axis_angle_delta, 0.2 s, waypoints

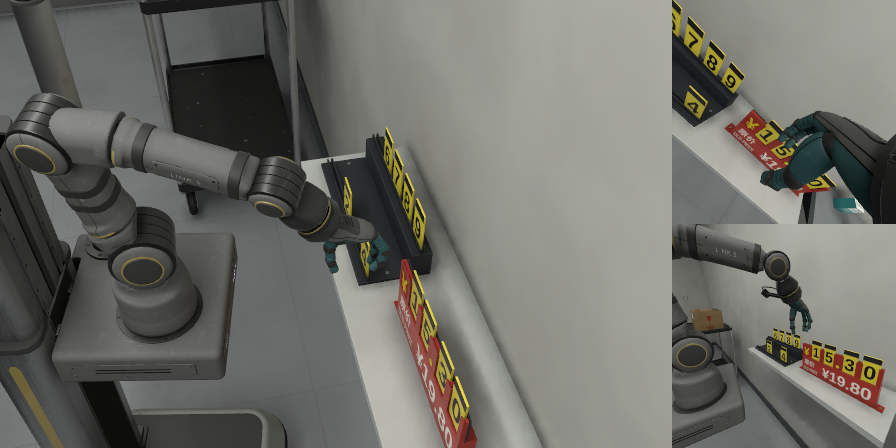R 393 -71 235, 0 0 -100, 98 20 0, 45, tips 12 11 105, 18 68 106, 4 68 105. Base. Camera 356 -789 1057, 1 70 -72, 100 -2 0

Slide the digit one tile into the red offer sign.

done
